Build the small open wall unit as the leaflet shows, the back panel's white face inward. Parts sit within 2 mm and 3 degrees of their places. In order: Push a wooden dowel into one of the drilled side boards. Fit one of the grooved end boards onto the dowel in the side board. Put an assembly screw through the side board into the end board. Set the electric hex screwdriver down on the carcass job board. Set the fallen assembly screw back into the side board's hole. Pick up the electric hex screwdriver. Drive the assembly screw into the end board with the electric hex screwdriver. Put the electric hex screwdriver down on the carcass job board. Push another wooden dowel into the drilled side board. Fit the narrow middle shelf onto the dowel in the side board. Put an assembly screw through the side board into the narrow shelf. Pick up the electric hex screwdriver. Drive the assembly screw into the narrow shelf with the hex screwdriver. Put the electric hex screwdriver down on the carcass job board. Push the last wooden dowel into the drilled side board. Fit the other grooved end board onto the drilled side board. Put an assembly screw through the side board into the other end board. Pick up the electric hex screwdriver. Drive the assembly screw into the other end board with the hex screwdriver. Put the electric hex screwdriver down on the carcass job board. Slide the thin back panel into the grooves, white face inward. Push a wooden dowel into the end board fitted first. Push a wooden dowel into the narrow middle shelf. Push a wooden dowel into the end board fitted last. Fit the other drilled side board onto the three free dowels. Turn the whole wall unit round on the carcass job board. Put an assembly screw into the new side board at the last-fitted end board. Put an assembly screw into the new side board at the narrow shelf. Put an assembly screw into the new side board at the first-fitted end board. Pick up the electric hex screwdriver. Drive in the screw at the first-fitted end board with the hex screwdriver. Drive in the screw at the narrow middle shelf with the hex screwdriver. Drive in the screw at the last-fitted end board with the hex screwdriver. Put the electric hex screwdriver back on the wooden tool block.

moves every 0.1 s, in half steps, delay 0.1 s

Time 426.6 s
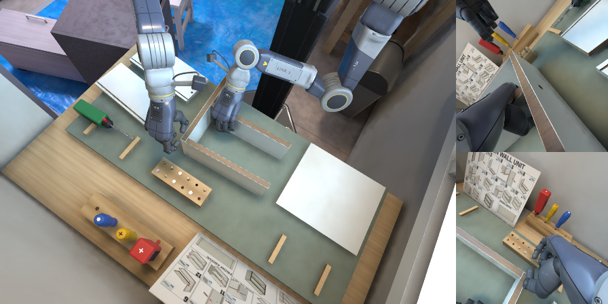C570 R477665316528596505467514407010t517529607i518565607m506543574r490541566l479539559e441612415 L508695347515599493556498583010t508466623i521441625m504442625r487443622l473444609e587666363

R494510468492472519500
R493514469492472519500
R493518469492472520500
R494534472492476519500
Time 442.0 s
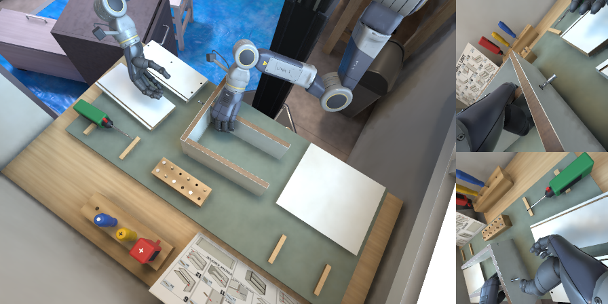C570 R456672364585534461451578461059t515512624i521585626m504588625r487586622l473584611e450633470 L507695347514599493556498583010t508466623i521441625m506441625r487443622l473444609e587666363

R443496488494482533500e467468472
R443496488494482533500e474474473
R443496488492482532500e478478473
R445502489492482532500
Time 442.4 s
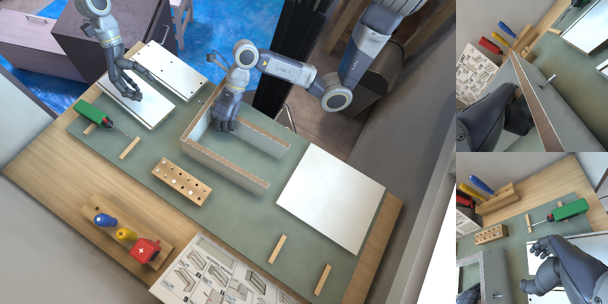C570 R443671361579553471440562449061t515509624i521585626m504585625r487585622l473583611e445627464 L507695347515599493556498583010t508466623i521441625m506441625r487443622l473444609e587666363

R445506489494482533500
R446512487495482531500
R445518489495482531500
R445518489492482532500
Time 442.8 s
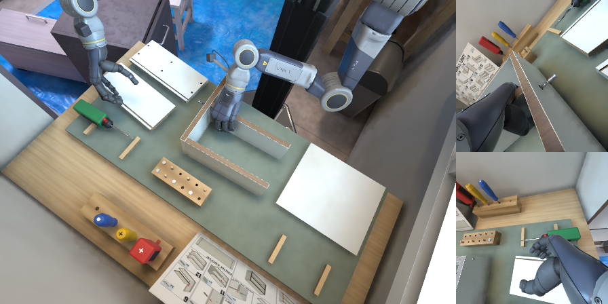C570 R431673358568570479435544437061t515509624i521585626m504585625r487585622l473583611e443626459 L507695347515599493556498583010t508466623i521441625m506442625r487443622l473444609e587666363

R445518489494480533500
R445520489494482533500e490490477
R445518489493482535500
R447520490494482533500
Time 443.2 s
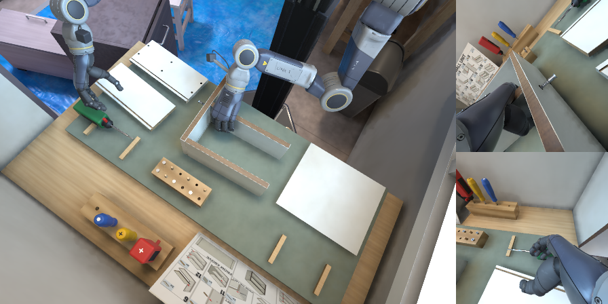C570 R418678355551584483437524426061t515509624i521585626m504585625r487585622l473583611e441625454 L507695347515599493556498583010t508466623i521441625m506442625r487443622l473444609e587666363

R447520490492482532500
R449518489493482530500
R455518492495484527500
R466514496496488520500
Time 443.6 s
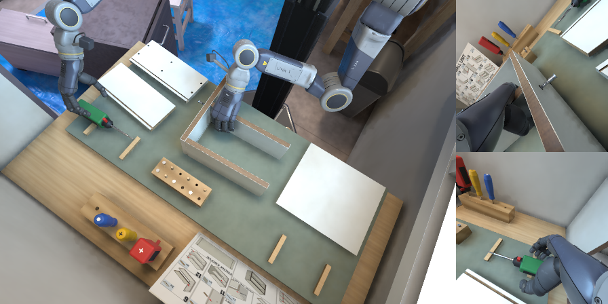C570 R406682352532593485445506417061t515509624i521585626m504585625r487585622l473583611e442627449 L507695347515599493556498583010t508466623i521441625m506441625r487443622l473444609e587666363

R478510500497494514500
R488506501
hold
hold
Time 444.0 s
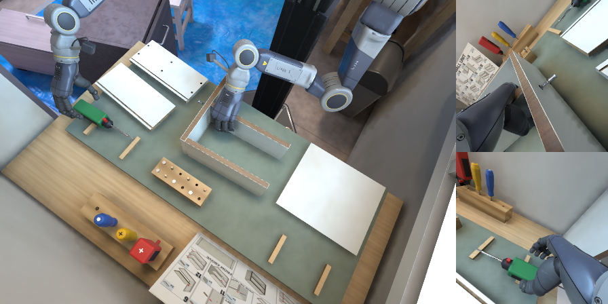C570 R402683351525596485448500414061t515509624i521585626m504585625r487585622l473583611e442628448 L507695347515599493556498583010t508466623i521441625m506441625r487443622l473444609e587666363

Lt510453471m499513493
R497504501t500501500r500497500l499502498
R497510501t500506500i500498500m500499500l499501498
R500516500t500501500i500501500m499500500r500498500l500501499
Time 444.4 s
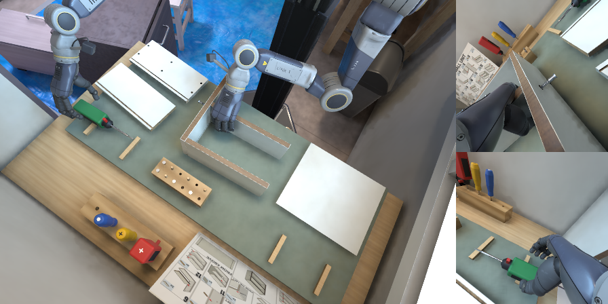C570 R402683351525596484448500414061t515509624i521585626m504585625r487584622l473584611e442628448 L507695347515599493556498583010t508466623i521441625m506442625r487443622l473444609e587666363

R504526497499500502500t500505500i500498500m500498500l500501500
R504534497498500504500t500501500i500500499m500499500
R504538497t500505500i500497500l500499500e503506495
R505536496t500498500i500499500m500498500
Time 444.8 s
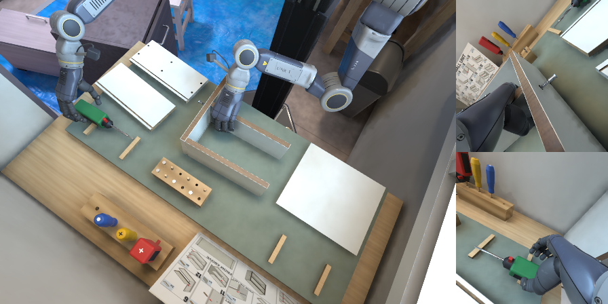C570 R403688350524596484448499414055t515514624i521583625m504584625r487583622l472585610e443631447 L507695347515599493556498583010t508466623i521441625m506442625r487443622l473444609e587666363

R505538496
R505534496m500499500
R501526498
R500518500
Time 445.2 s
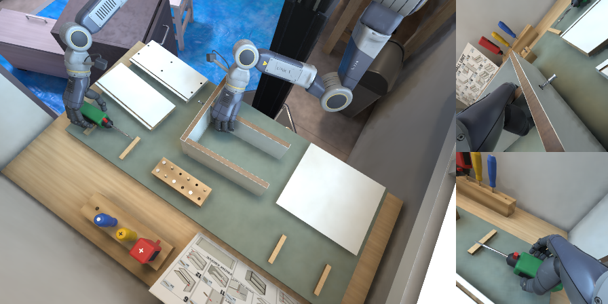C570 R405696349524596484448498414055t515512624i521582625m504582625r487582622l472584609e445634445 L507695347515599493556498583010t508466623i521441625m506442625r487443622l473444609e587666363

hold
hold
hold
hold
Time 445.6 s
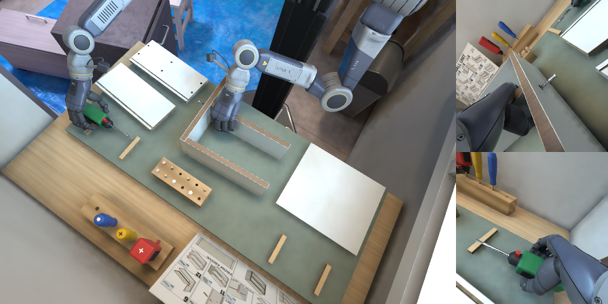C570 R405698349523596484448498415055t515512624i521582625m504582625r487583622l472584609e445634445 L507695347515599493556498583010t508466623i521441625m506442625r487443622l473444609e587666363

hold
R495504502
hold
hold
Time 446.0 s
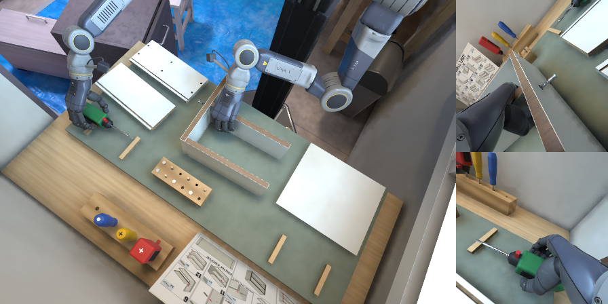C570 R405698349523596484448498414055t515512624i521582625m504582625r487583622l472584609e445634444 L507695347515599493556498583010t508466623i521441625m506442625r487443622l473444609e587666363

Rt500502500i500498500m500498500r500498500l500499500
Rt500505500i500495500m500495500r500495500l500496500
Ri500495500m500495500r500495500
Rt500504500i500495500m500495500r500495500l500496500
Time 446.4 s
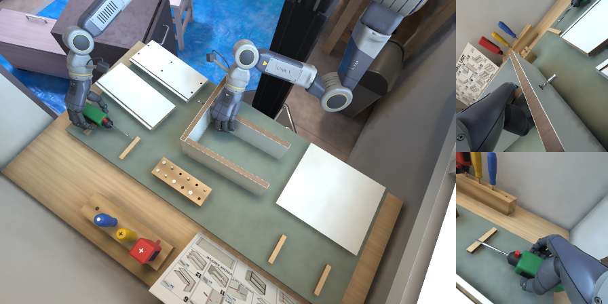C570 R405698349523596484448498414049t515515624i521579625m504579625r487579622l472581610e445634444 L507695347515599493556498583010t508466623i521441625m506442625r487443622l473444609e587666363

Rt500504500i500495500m500495500r500495500l500496500
Rt500499500i500495500m500495500r500495500
Ri500495500m500495500r500495500l500496500
Ri500495500m500495500r500495500l500496500
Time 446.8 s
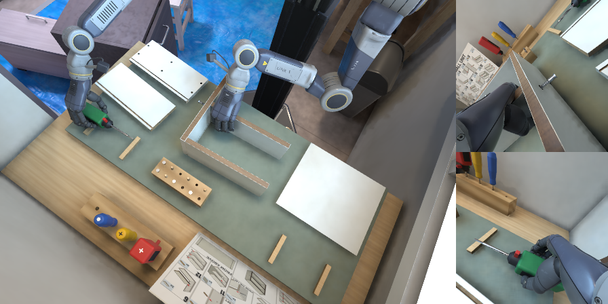C570 R405698349523596484448498414042t515516624i521573625m504572625r487573622l472577610e445634444 L507695347515599493556498583010t508466623i521441625m506442625r487443622l473444609e587666363

Ri500495500m500495500r500495500l500496500
Rt501508499i500497499m500498499r500495500l500493500
Rt501520497i500493498m500497498r500497499
Rt502530493i499488496m500495497r500496499
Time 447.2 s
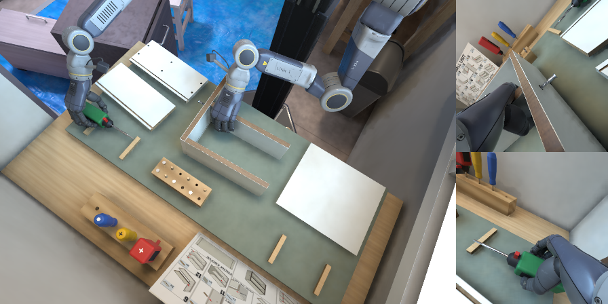C570 R405698349523596484448498414039t515516624i521569625m504570625r487569622l472570610e445634444 L507695347515599493556498583010t508466623i521441625m506442625r487443622l473444609e587666363

Rt502529493i499486497m500493498r500495499
Rt501530492i499484496m500491498l501497499
Rt501529492
hold
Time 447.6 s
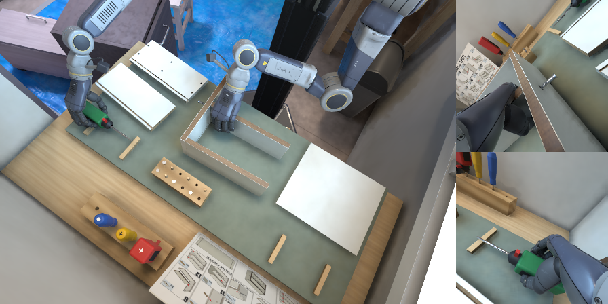C570 R405698349523596484448498414037t516518624i520570625m504569625r487568622l472568609e445634444 L507695347514599493556498583010t508466623i521441625m506442625r487443622l473444609e587666363

Rr501495499l500499500
hold
R496496503
R496490503
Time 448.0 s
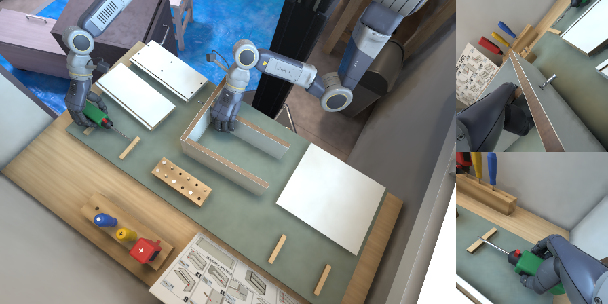C570 R405698349523596484448498414036t516518624i520570625m503569625r487568622l472567609e445634445 L507695347514599493556498583010t508466623i521441625m506442625r487443622l473444609e587666363

R499476502t499529492
R504464505502500501500
R518460514506500497500
R535466523511498492500e487468529
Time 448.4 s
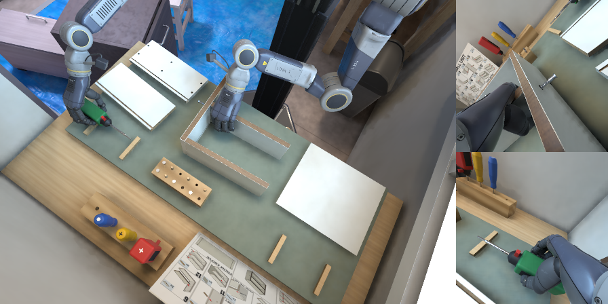C570 R406692349524596485448499415036t516518624i520569625m503569625r487568622l472567609e444631448 L507695347515599493556498583010t508466623i521441625m506442625r487443622l473444609e587666363

R557474534515498490500e489468535
R575480542519496485500e490468536
R584484547522496484500t498529492e493472530
R586486547522496484500e493474526
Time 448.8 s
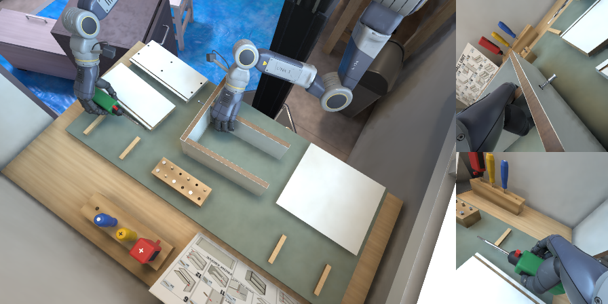C570 R421686358532595497450515414036t516518624i520569625m503569625r487568622l472567609e442625457 L507695347514599493556498583010t508466623i521441625m506442625r487443622l473444609e588666363

R585488549522496484500e495476522
R586492552520496483500e497480519
R582496550517496484500e500486521
R576502549515498488500e502492517
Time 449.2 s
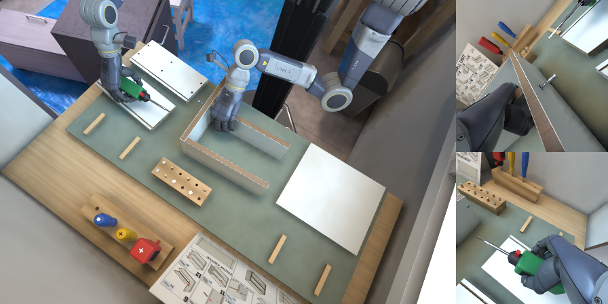C570 R438684368541591511454531417036t515518624i520569625m503569625r487568622l472568609e442623462 L507695347515599493556498583010t508466623i521441625m506442625r487443622l473444609e587666363

R558504540511498492500e502494513
R538504527507498495500e500496504
R519502515e497496496 Ll501501500
R505502507
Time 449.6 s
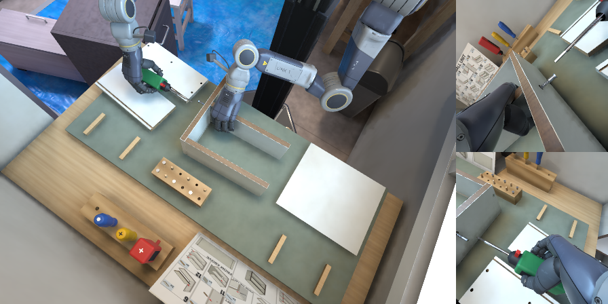C570 R452684377546586520458541419036t515518624i520569625m503569625r487568622l472568609e444622468 L507695347514599493556498583010t508466623i521441625m506442625r487443622l473444609e587666363

R499500502501500498500t497529492i501484496r501494498
hold
hold
R498500504
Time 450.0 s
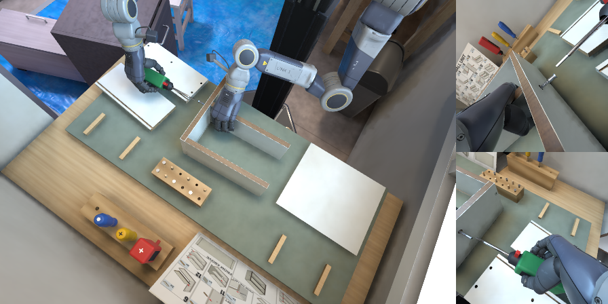C570 R453684377547586520458542420037t515518624i522569625m503569625r488569622l472568609e444622467 L507695347515599493556498583010t508466623i521441625m506442625r487443622l473443609e587666363

hold
hold
hold
hold
